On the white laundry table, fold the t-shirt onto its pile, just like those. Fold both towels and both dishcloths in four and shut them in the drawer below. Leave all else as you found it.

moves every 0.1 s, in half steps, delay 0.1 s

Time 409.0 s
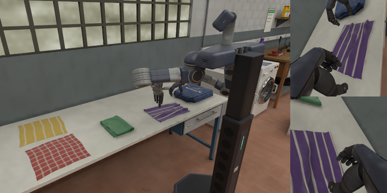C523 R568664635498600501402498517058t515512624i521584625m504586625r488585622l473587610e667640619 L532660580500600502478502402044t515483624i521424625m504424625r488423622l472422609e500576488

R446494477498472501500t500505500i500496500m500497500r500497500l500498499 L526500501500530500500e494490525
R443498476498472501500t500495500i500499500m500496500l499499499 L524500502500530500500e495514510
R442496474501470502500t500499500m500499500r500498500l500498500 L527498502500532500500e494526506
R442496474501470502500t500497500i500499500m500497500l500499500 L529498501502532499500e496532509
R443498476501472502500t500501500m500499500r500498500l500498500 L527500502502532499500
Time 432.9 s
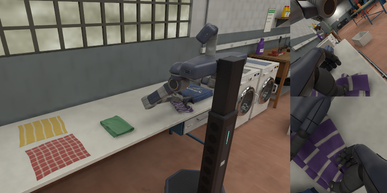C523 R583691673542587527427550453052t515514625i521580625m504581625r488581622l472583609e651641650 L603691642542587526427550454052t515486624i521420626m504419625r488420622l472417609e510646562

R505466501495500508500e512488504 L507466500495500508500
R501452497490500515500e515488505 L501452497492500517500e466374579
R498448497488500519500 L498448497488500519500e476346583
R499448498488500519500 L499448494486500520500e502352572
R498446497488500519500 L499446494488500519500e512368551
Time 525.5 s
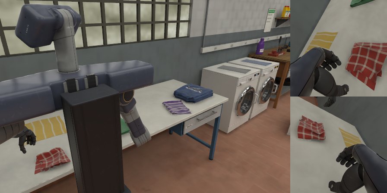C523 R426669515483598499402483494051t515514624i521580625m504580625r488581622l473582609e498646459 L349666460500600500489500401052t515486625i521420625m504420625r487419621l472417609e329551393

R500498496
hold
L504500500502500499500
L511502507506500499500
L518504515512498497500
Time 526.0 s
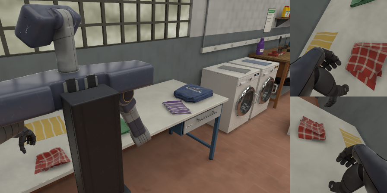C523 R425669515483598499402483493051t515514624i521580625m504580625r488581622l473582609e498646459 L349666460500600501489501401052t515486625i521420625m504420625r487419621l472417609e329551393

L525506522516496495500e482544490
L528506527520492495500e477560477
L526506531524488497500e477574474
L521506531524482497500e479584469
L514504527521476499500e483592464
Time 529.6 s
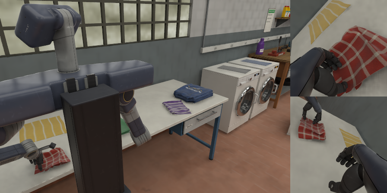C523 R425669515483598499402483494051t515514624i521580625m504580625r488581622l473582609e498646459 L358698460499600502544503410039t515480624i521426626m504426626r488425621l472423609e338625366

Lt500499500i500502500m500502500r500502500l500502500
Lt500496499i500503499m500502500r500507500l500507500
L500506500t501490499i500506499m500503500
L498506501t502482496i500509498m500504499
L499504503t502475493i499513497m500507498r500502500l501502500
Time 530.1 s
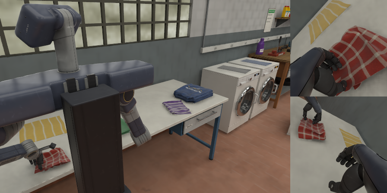C523 R425669515483598499402483494051t515514624i521580625m504580625r488581622l473582609e498646459 L358698460499600503544503410030t515474623i521430625m504429625r488432621l472429609e339625366

Lt502477492i499513497m500508498r500503500l500503500
L500502500t501487496i500509498m500506499r500504500l500504500
L498500501t501494499i500507499m500504500r500505500l500505500
L498502501t501497499m500503500r500504500l500505500
L498502501t501498500r500504500l500504500
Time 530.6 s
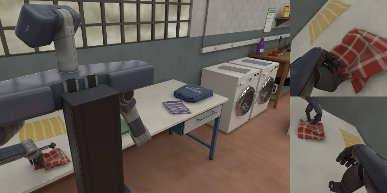C523 R426669515483598499402483494051t515514624i521580625m504580625r488581622l473583609e498646459 L357698461499600503544503410002t516456619i521440623m504437624r488437622l472435609e339625367

L498502504i500505500m500502500r500504500l500503500
Li500505499m500502500l500502500
L498502501t501494499i500506499m500503500l500502500
L498502501t501490497i500507498m500504499r500502500l500502500
L498502504t501489496i500509498m500504499
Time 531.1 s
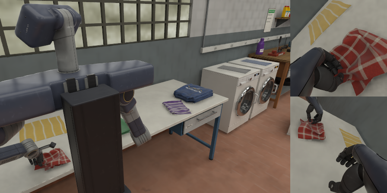C523 R426669515483598499402483494051t515514624i521580625m504580625r488581622l473582609e498646459 L357698462499600503544503410002t516457621i521441624m504440624r488441622l472439609e338625367

Lt502484493i499512496m501506498r500502500l500502500
L498504501t502482492i499514495m501507498r500502500l500502500
L498504501t503479490i499515494m501508497r500502500l500502500
L497504502t503478489i499517494m500508497r500502500l501502500
L497504502t503477488i499518493m500508497
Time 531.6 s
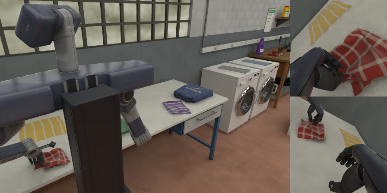C523 R426669515483598499402483494051t515514624i521580625m504580625r488581622l473582609e498646459 L357698463499600503544503410000t516456621i521441625m505442624r488445622l472442609e338625368

L497504502t503476488m500508497r500502500l500502500
L498504501i498519492m500509496
Lr500502500l500502500
Lt503476488i498520492m501510496
hold
Lr500501500l500501500
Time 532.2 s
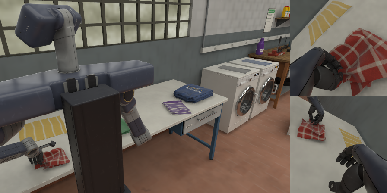C523 R426669515483598499402483494051t515514624i521580625m504580625r488581622l473582609e498646459 L356698464499600503544503410000t515455621i521441626m504443625r488447622l472445609e338625369

Lt503475487i497521491m500510495l500501500
Lr500501500
hold
Lm501511495l500501500
hold
hold
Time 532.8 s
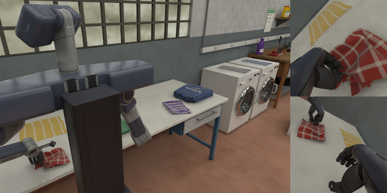C523 R426669515483598499402483494051t515514624i521580625m504580625r488581622l473582609e498646459 L356698464499600503544503410000t515455621i521441626m504442626r488449622l472447609e338625369

L501500497
L504492500
L508486502r500501500
L509480504i499522491
L511480503
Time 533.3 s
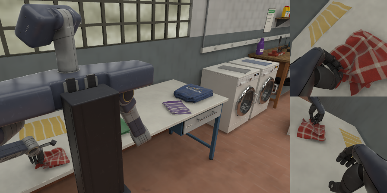C523 R425669515483598499402483494051t515514624i521580625m504580625r488581622l473582609e498646459 L357696464499600502544503410000t515454621i521440626m504443626r488449622l472447609e338625369

L510480501
L511480503t504483490i493513494m500507497r500501500l500501500
L513480506t502492495i495505498e494492518
L514480508i496506498e495494519
L517480508t504492496i498509496l500501500
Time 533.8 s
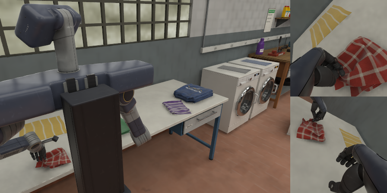C523 R425669515483598499402483494051t515514624i521580625m504580625r488581622l473582609e498646459 L360691466499600502545503411000t514439614i521453622m504449623r488450622l472448609e337623372

L516482507t505491495i499510495r500501500
L516482507i498510495m501506497
L512486504i496507496l500501500
Li496506497
Li497507496
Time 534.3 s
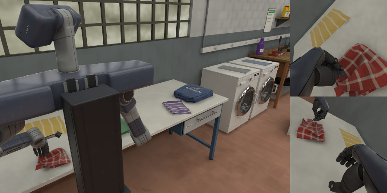C523 R426669515483598499402483494051t515514624i521580625m504580625r488581622l473582609e498646459 L364686468499600502544503410000t514438614i521455622m504449623r488451622l472449610e337623375

Lt505493496i499509496r500498500l500498500
Lt503500501i500504497m501503499
Lt503508506i502500499m501501500
Lt501516509i502495500m501499500
L499500498t500520510i502492501m500498500
Lt499520509m500498500
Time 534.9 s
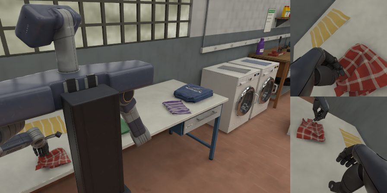C523 R425669515483598499402483494051t515514624i521580625m504580625r488581622l473582609e498646459 L364686468499600502544503410000t514439616i522453621m503448624r488449622l472448610e337623375

Lt498520509m500498501
Li502495502
Lt498519508
L501498497t497520507i502497502l500499500
L497498495500498500500t497521506i502496502m500497500r500498500l500497500
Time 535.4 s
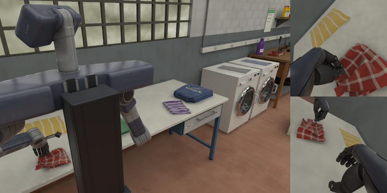C523 R425669515483598499402483494051t515514624i521580625m504580625r488581622l473582609e498646459 L364687468499600502544503410000t514440618i524450621m503448624r488449622l472448610e337623375

L492498491500496500500t497522506i503493502m500493501r500493500l499493500
L491498489500494500500t496527507i502487503m500490502r500493499l500493500
L491500489500494500500t495525507i502489503m500491502r500492500l500494500
L492500491500494500500t498520503i500490502m500492501r500492500l501493500
L492498491500494500500t501507500i499497501m500497500
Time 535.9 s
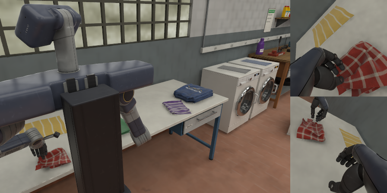C523 R425669515483598499402483494051t515514624i521580625m504580625r488581622l473582609e498646459 L361686466499600502548503412012t511466625i526439625m503439626r488440621l472439609e337624373

L490498492500496500500t502507499i499494500m500494499r500493500l501492500
L493502492500496500500i498496500
L497512495t502503500
L500522496i498499500m501499500e502502503
L501524497i498500500
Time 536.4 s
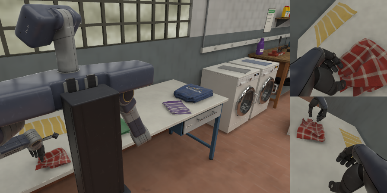C523 R425669515483598499402483494051t515514624i521580625m504580625r488581622l473582609e498646459 L360688465499600502552502414027t513475625i524432625m503432625r488432621l473430610e338625371

L502524499i498500500
L502524499
L501524497
L501524497t501499499i499501500
L501520497
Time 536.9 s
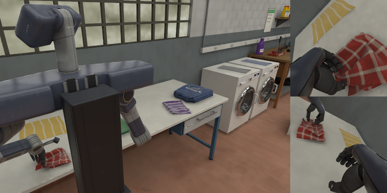C523 R425669515483598499402483494051t515514624i521580625m504580625r488581622l473582609e498646459 L359695464499600502551502414027t514474625i522432625m504432625r488432621l473430610e340626371

L502510499
Lt501500500
Lt501499500r500504500l500504500
Lt501495499i500502500m500501500r500505500l500505500
Lt501490498i500505499m500502500
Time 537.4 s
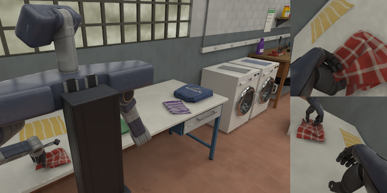C523 R425669515483598499402483494051t515514624i521580625m504580625r488581622l473583609e498646459 L360697465499600502551502414025t515473624i521433625m504432625r488434621l473432610e341628371

Lt501487497i500506498m500503499
L499500498i500505498m500503499r500502500l500502500
Lt500494498i500504499m500503499
Lr500502500l500502500
Lt500498500m500502500
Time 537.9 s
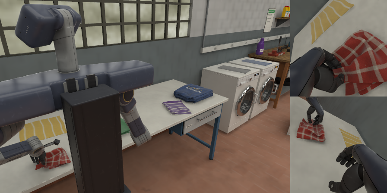C523 R425669515483598499402483494051t515514624i521580625m504580625r488581622l473582609e498646459 L359698465499600502551502414006t516460621i521441623m504436624r488438621l473436610e341628371

Lt500498500i500501500r500502500l500502500
Li500502500m500502500
Lt500497499m500502500r500502500l500502500
Li500503500m500502500
Lm500502500
Lt500497500r500501500l500501500
Lt500496499i500503499r500502500
Lm500502500l500502500
Lt500495499i500504499
Lm500503499r500501500
Ll500501500
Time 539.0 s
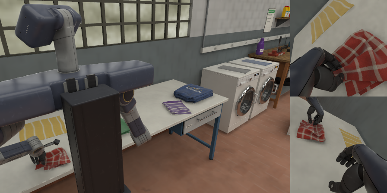C523 R425669515483598499402483494051t515514624i521580625m504580625r488581622l473582609e498646459 L359697465499600502551502414002t516458622i521442624m504440625r488443621l473441610e341628371

Lt500494498i499505499m500503499r500502500l500501500
hold
Ll500501500
Li500506498m500503499l500501500
hold
L502498499l500501500
L505492501t501493498
L508484502r500501500
L508480502
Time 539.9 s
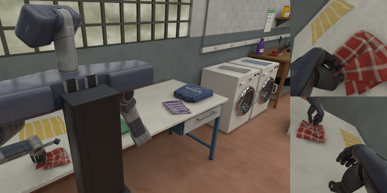C523 R425669515483598499402483494051t515514624i521580625m504580625r488581622l473582609e498646459 L360696465499600502551502414001t516458622i521443625m504441624r488445621l472444610e341628371

L508480502m500503499
L509480504
L510480505l500501500
L513480506e496494516
L516480507i499507498
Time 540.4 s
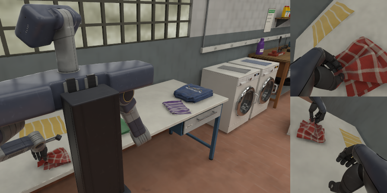C523 R425669515483598499402483494051t515514624i521580625m504580625r488581622l473582609e498646459 L362691466499600502551502414001t516458622i521442625m504442624r488446621l472444610e340627373

L515480510
L515480510
L515482510t501492497m500503499r500501500
L514484508
L509490504
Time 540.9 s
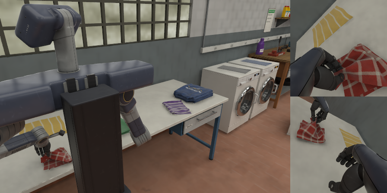C523 R425669515483598499402483494051t515514624i521580625m504580625r488581622l473582609e498646459 L367686469499600502551502414001t516458622i520443625m504442624r488447621l472445609e340627377

Li500507498
hold
Lm501503499
hold
Ll500501500
L505492501
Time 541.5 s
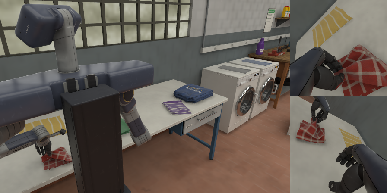C523 R425669515483598499402483494051t515514624i521580625m504580625r488581622l473582609e498646459 L367685470499600502551502414001t516458623i521443625m504442625r488447621l472445609e340627378

L511482507
L516476511
L516476511
L516476511
L516476511e499492526
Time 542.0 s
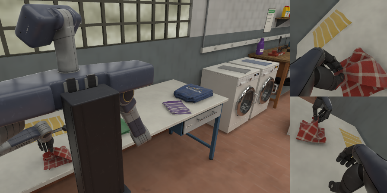C523 R426669515483598499402483494051t515514624i521580625m504580625r488581622l473582609e498646459 L371680473499600502551502414001t516458623i521443625m504442625r488447621l472446609e341626382

L516478511e498490527
L516478511
L518476510
L518476510
L516480511
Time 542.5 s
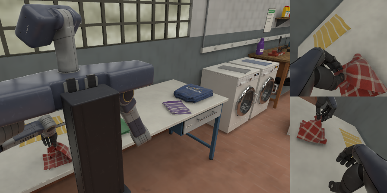C523 R425669515483598499402483494051t515514624i521580625m504580625r488581622l473582609e498646459 L375674476499600502551502414001t516458623i521443625m504442625r488447621l472446609e341625389

L517484513
L520488514
L520488514
L520488514
L519488512
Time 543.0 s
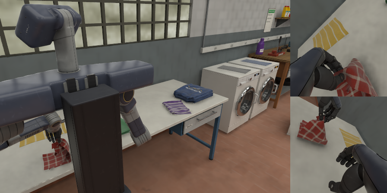C523 R426669515483598499402483494051t515514624i521580625m504580625r488581622l473582609e498646459 L380670480499600502551502414001t516458623i521443625m504442625r488447621l472446609e343624395

L519488512
L520486514e506488529
L520488514
L518488515
L514490508
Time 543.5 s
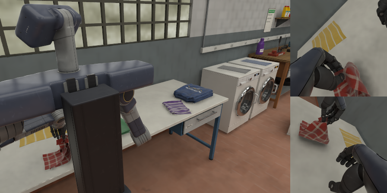C523 R426669515483598499402483494051t515514624i521580625m504580625r488581622l473582609e498646459 L386667485499600502551502414001t516458623i521443625m504442625r488447621l472446609e345622403

hold
L501498497
hold
hold
hold
L493508492
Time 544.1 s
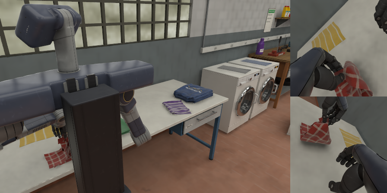C523 R426669515483598499402483494051t515514624i521580625m504580625r488581622l473582609e498646459 L387666486499600502551502414001t516458623i521443625m504442625r488447621l472446609e347622405

L486518485
L482522483
L482522483
L482520483
L484522482
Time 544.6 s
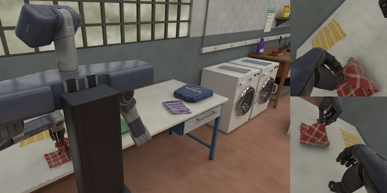C523 R426669515483598499402483494051t515514624i521580625m504580625r488581622l473582609e498646459 L383671482499600502551502414001t516458623i521443625m504442625r488447621l472446609e345624399

L484522482
L484520482e492500479
L485520483
L484520486
L487520487
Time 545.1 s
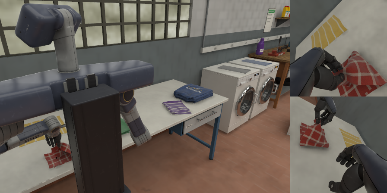C523 R426669515483598499402483494051t515514624i521580625m504580625r488581622l473582609e498646459 L378678478499600502551502414001t516458623i521443625m504442625r488447621l472446609e343626392

L489518486
L486518485
L486518485
L488520484
L489520486
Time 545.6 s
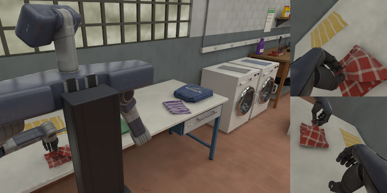C523 R426669515483598499402483494051t515514624i521580625m504580625r488581622l473582609e498646459 L375683475499600502551502414001t516458623i521443625m504442625r488447621l472446609e343627387

L487520487
L487516487
L494510490
hold
hold
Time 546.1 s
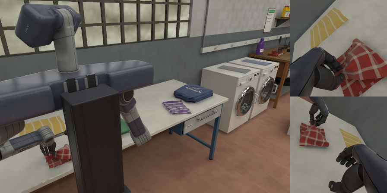C523 R425669515483598499402483494051t515514624i521580625m504580625r488581622l473582609e498646459 L372688472499600502551502414001t516458623i521443625m504442625r488447621l472446609e343629382

hold
L500504500
L498510501500498500500
L498512501500496500500
L498512501500496500500e501500509
L501510502
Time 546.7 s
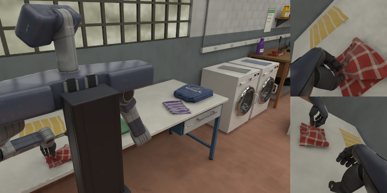C523 R425669515483598499402483494051t515514624i521580625m504580625r488581622l473583609e498646459 L372690473499600502553502415001t516458623i521443625m504442625r488447621l472446609e344629382

L500512500500498500500
L502512499500496500500
L506512499
L508512498501496502500
L508512498
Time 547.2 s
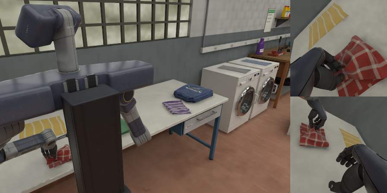C523 R426669515483598499402483494051t515514624i521580625m504580625r488581622l473582609e498646459 L372693473499600502555502417001t516458623i521443625m504442625r488447621l472446609e345630384

L508512498500498500500
L505512497500498500500
L502508496500498500500
L501502497
hold
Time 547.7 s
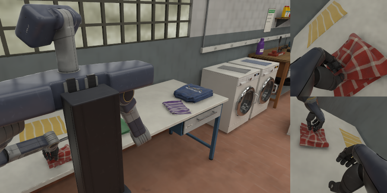C523 R426669515483598499402483494051t515514624i521580625m504580625r488581622l473582609e498646459 L374696473498600502557502418001t516458623i521443625m504442625r488447621l472446609e347632384

hold
L502502499
L502504499499500498500
L501504497t500494498i500506498
Lt500495498i500505498
Lt500498500i500503499m500502500r500499500l500498500
Lt500504501i500499500m500498501r500494500l500494500
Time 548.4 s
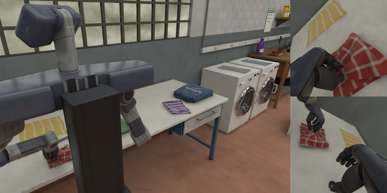C523 R426669515483598499402483494051t515514624i521580625m504580625r488581622l473582609e498646459 L374697473499600501557501418001t516459623i521443625m504442625r488447621l472446609e347632384

Lt499508501i500496500m500496500r500491500l500493500
L502502496t499509501i500495500m500496500l500494500
L503500493t500508501i500493500m500495500r500494500l500493500
Lt500505501i500493501m500495501r500496500l500494500
L501500495t500504501i500492501m500495501r500496500l500495500
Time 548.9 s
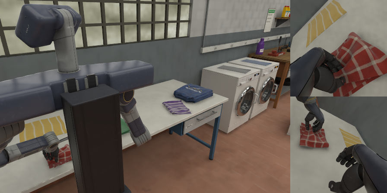C523 R426669515483598499402483494051t515514624i521580625m504580625r488581622l473582609e498646459 L374697472499600501557501418014t515468624i521439625m504438625r488438621l472437609e347633384

L503500493t500504500i500492500m500496500r500496500l500496500
Li500493500m500496500
L502500496t500503500i500494500m499496500r500497500l500497500
L501500495t500503500i500495501m499496500r500497500l500497500
L503500493t500504500i500495500m500495500r500496500l500496500
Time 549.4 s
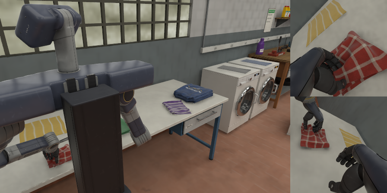C523 R426669515483598499402483494051t515514624i521580625m504580625r488581622l473582609e498646459 L375697471499600501557501418028t515473624i521429625m504431625r488432621l472430609e348633383

Lm500496500
L502500496t500504500i500495500m500495500r500496500l500496500
L501500495
L503500493t500504500i500495501m500495500r500496500l500496500
Li500497500r500498500
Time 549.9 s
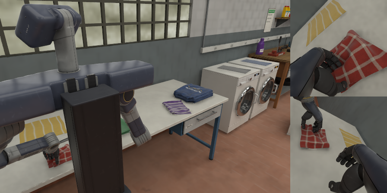C523 R426669515483598499402483494051t515514624i521580625m504580625r488581622l473582609e498646459 L375697470499600501557501418039t515478624i521424625m504425625r488427621l472425610e348633382

L502500496t500504500i500496500m500496500r500497500l500496500
L503500493
Lt500504500i500496500m501496500r500496500l500497500
L502500496m501498500
L504500495i500499500m500501500
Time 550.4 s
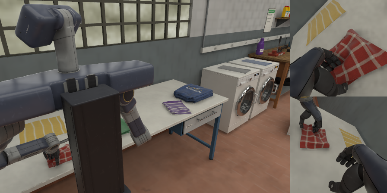C523 R426669515483598499402483494051t515514624i521580625m504580625r488581622l473582609e498646459 L376697470499600501557502418049t514483624i521419625m504419625r488422621l472420610e348634382

hold
L501500497i500501500
Li500502500m500501500
hold
Li500503500
hold
Li500502500
hold
L501498497i500502500
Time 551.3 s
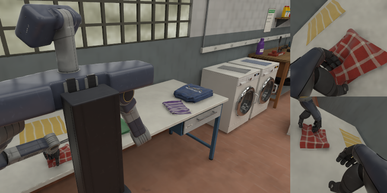C523 R426669515483598499402483494051t515514624i521580625m504580625r488581622l473582609e498646459 L376697469499600501557501418049t514485624i521421625m504421625r488420621l472419610e348634382

L500490500
L500482500e492492507
L500478500501500502500i500499500e492490507
L498478501i500501500r500503500l500502500e494494506
L495474508503496501500t501495500i500503500m500501500r500506500l500506500e498496508
